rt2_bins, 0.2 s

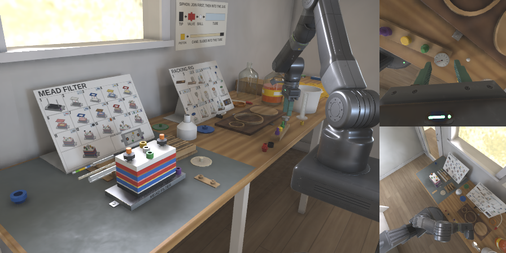R 397 -395 88, 0 0 -100, 63 -77 0, 50. Base. Camera -84 972 522, 58 -73 -36, -78 -63 3

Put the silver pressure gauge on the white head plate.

0 128 130 128 128 128 128 139 128 128 128
